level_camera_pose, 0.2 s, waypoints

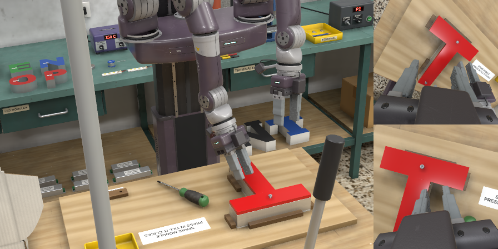R 111 860 1355, 34 87 -36, -73 -1 -69, 26. L 237 735 1427, -5 98 -21, -71 -18 -68, 62. Base. Camera 1854, -2 46 89, 100 5 0
R528715589534587464427499431026 L559684607495598479429482432062 B500500500

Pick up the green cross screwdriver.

R518716594534587464428499430030 L554676607478596483440473425060
